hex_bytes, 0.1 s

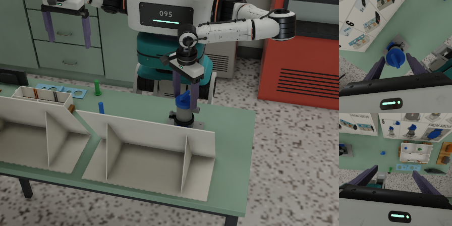R -344 780 1287, 0 100 0, -96 -1 29, 128. L 62 943 1165, 0 100 0, -63 0 78, 78. Base. Camera 1085, 0 65 76, 100 -1 0

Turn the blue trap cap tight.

8008008008008008000007F88097FD7FC7F15A763B800800800
